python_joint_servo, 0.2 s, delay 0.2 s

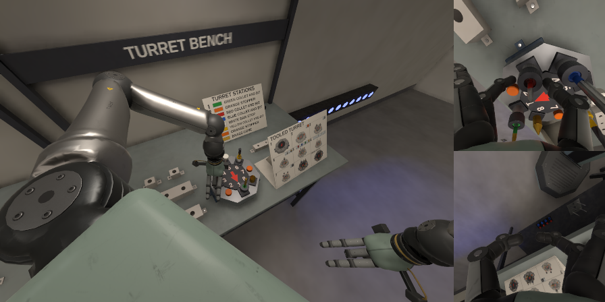R joints 111 60 -124 133 -69 0 40, 372 -264 202, -3 5 -100, -51 86 6, 18, tips 0 -19 129, 23 102 129, 0 17 131, -23 102 129. L joints 91 57 -115 123 -69 -13 -1, 396 273 124, 0 1 -100, 91 42 1, 45, tips 0 32 145, 23 -101 131, 0 -31 146, -23 -102 129. Torso joints 851. Base. Head 32 50. Camera 120 41 754, 54 35 -77, 54 -84 0
right.servo_j([1.941, 1.039, -2.156, 2.328, -1.212, 0.001, 0.691])
right.gripper.move(0.018)
right.move_thumb(0.000, -0.019, 0.129)
right.move_index(0.023, 0.102, 0.129)
right.move_middle(0.000, 0.017, 0.131)
right.move_ring(-0.023, 0.102, 0.129)
left.servo_j([1.596, 0.991, -2.011, 2.155, -1.210, -0.224, -0.014])
left.gripper.move(0.045)
left.move_thumb(0.000, 0.032, 0.145)
left.move_index(0.023, -0.101, 0.131)
left.move_middle(0.000, -0.031, 0.146)
left.move_ring(-0.023, -0.102, 0.129)
torso.move(0.851)
base.move(0.000, 0.000, 0.000)
head.move(0.566, 0.872)

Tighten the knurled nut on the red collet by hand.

right.move_ring(-0.023, 0.103, 0.129)
left.servo_j([1.594, 0.993, -2.013, 2.151, -1.206, -0.224, -0.034])
left.gripper.move(0.038)
left.move_thumb(0.000, 0.028, 0.145)
left.move_index(0.023, -0.103, 0.129)
left.move_middle(0.000, -0.027, 0.146)
left.move_ring(-0.023, -0.103, 0.129)
